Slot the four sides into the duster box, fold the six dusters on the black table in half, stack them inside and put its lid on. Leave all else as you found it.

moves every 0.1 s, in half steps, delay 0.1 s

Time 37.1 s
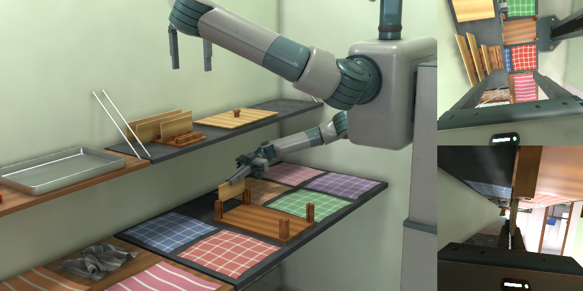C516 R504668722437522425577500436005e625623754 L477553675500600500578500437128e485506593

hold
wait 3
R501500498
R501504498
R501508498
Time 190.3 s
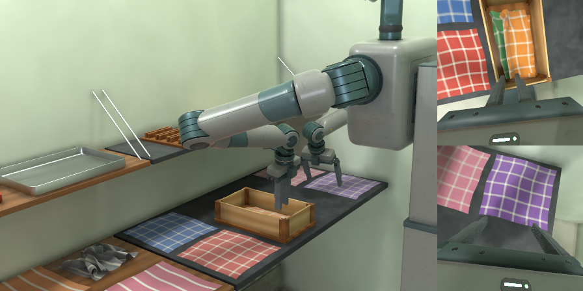C516 R610692775527590534579500439126e666597776 L549674674497598521567487573028e483588615

R556550547
R540540535
R524526519502502499500
R511512510
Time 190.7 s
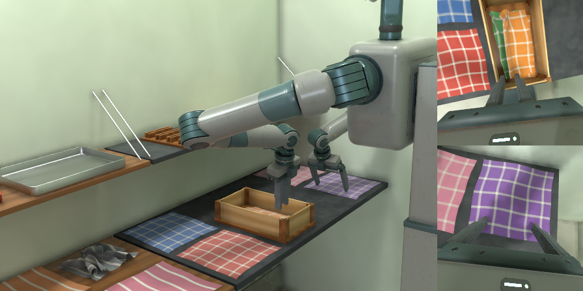C516 R617699782529589534576500436126e670598775 L549674674497598521567487573028e483588615

hold
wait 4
R499496496
R498496494
hold
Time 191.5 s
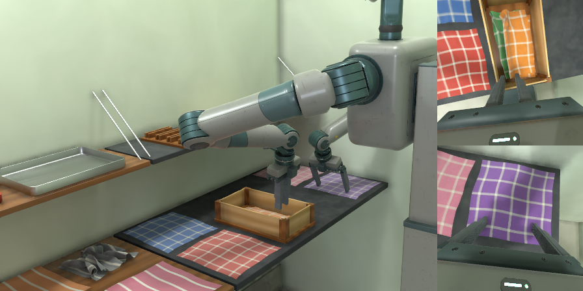C516 R617700782529589534576500435126e670598775 L549674674497598521567487573028e483588615

hold
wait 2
R499500498
R499502498
R499504498
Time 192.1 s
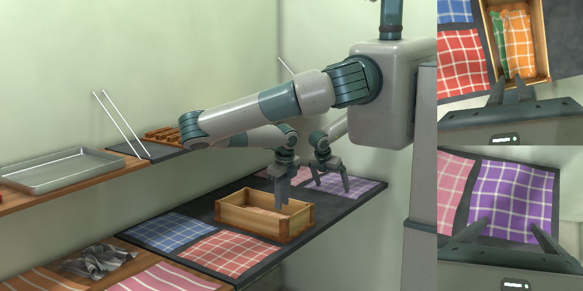C516 R617700782529589534576500435126e670598775 L549674674497598521567487573028e483588615

R501504498
R501504498
R501506498
hold
R501504498
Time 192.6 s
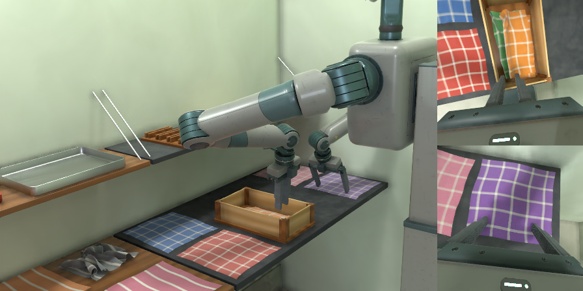C516 R617700782529589535576500435126e670599775 L549674674497598521567487573028e483588615

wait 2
R496504493
R490502486
R481504476499500502500
R471504462
